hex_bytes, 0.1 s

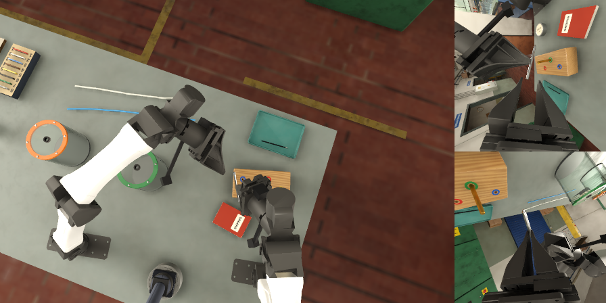R 32 805 51, -46 57 68, -89 -30 -35, 4. L -22 776 100, 77 51 -39, -37 85 38, 29. Camera 997, 0 98 19, 100 0 0

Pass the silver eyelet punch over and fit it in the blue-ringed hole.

8058037FF800800800FFF8007F482F7E380A824A64
